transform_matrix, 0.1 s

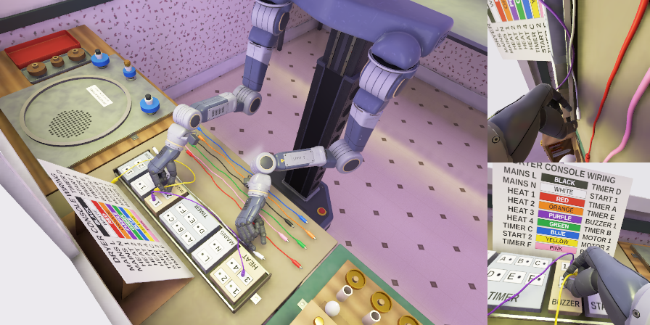R 625 -92 70, 19 43 -88, 96 -26 8, 0, tips 13 42 122, 18 51 124, 6 45 63, -10 43 56, -22 42 51. L 527 215 32, 17 80 -57, -98 19 -3, 11, tips 15 -29 125, 15 -65 126, 7 -44 75, -10 -40 66, -21 -39 59. Base. Camera 883 437 920, -47 -41 -78, -71 70 7
right matrix: 0.192 0.962 0.194 0.625 0.863 -0.259 0.433 -0.092 0.467 0.084 -0.880 0.070; gripper: 0.000; thumb: 0.013 0.042 0.122; index: 0.018 0.051 0.124; middle: 0.006 0.045 0.063; ring: -0.010 0.043 0.056; little: -0.022 0.042 0.051
left matrix: -0.080 -0.982 0.171 0.527 -0.570 0.186 0.800 0.215 -0.818 -0.033 -0.575 0.032; gripper: 0.011; thumb: 0.015 -0.029 0.125; index: 0.015 -0.065 0.126; middle: 0.007 -0.044 0.075; ring: -0.010 -0.040 0.066; little: -0.021 -0.039 0.059
base: 0.000 0.000 0.000

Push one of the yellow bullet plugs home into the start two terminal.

right matrix: 0.191 0.962 0.195 0.624 0.863 -0.259 0.434 -0.073 0.469 0.085 -0.879 0.071; thumb: 0.015 0.042 0.124; index: 0.017 0.051 0.125; middle: 0.006 0.043 0.074; ring: -0.010 0.040 0.066; little: -0.021 0.039 0.060
left thumb: 0.014 -0.028 0.124; little: -0.021 -0.040 0.059
